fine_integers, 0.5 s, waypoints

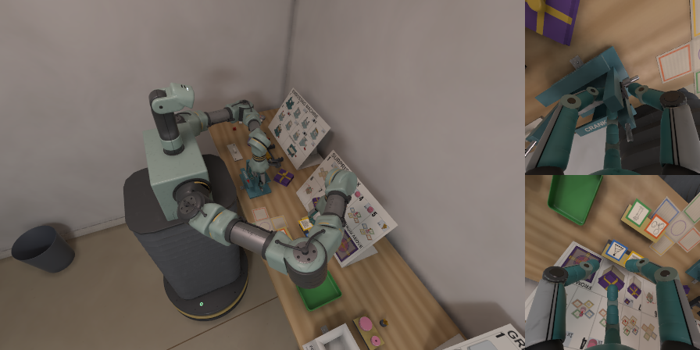R 463 -339 221, 0 0 -100, 0 100 0, 44, tips 0 -30 146, 26 15 147, -26 15 147. L 365 44 94, 1 -1 -100, -2 -100 1, 28, tips 0 35 147, 14 -8 146, -14 -8 147. Base. Camera 40 -667 1008, 29 60 -75, 92 -39 4
46278,-33935,22052,9,31415,-30,4385,0,-3004,14638,2574,1507,14663,-2582,1508,14666,36470,4417,9407,31351,-258,223,2829,0,3458,14664,1402,-781,14649,-1356,-812,14680,0,0,0

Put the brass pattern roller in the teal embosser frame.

46280,-33919,22056,6,31413,-41,4398,0,-2950,14646,2606,1525,14673,-2614,1526,14676,36492,4545,13433,31350,-258,225,2815,0,3487,14703,1369,-749,14631,-1426,-817,14677,-3,-2,-1
